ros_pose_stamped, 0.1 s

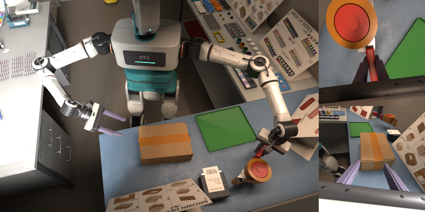R 424 -95 182, 1 82 -57, 100 -1 0, 76. L 460 606 105, -1 0 -100, -53 -85 1, 22. Base. Camera 858 153 1086, -54 -7 -84, -10 99 -1
right_pose: {position: {x: 0.4241, y: -0.0949, z: 0.1823}, orientation: {x: -0.630, y: -0.623, z: -0.328, w: 0.327}}
right_gripper: {position: 0.0760}
left_pose: {position: {x: 0.4597, y: 0.6064, z: 0.1051}, orientation: {x: 0.961, y: -0.278, z: -0.003, w: 0.002}}
left_gripper: {position: 0.0218}
base: {forward: 0.0000, left: 0.0000, turn_left: 0.000}

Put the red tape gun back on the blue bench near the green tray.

right_pose: {position: {x: 0.4238, y: -0.0949, z: 0.1822}, orientation: {x: -0.630, y: -0.623, z: -0.328, w: 0.326}}
left_pose: {position: {x: 0.4549, y: 0.6256, z: 0.1084}, orientation: {x: 0.915, y: -0.404, z: 0.001, w: 0.003}}
left_gripper: {position: 0.0000}
base: {forward: 0.0000, left: 0.0001, turn_left: 0.000}
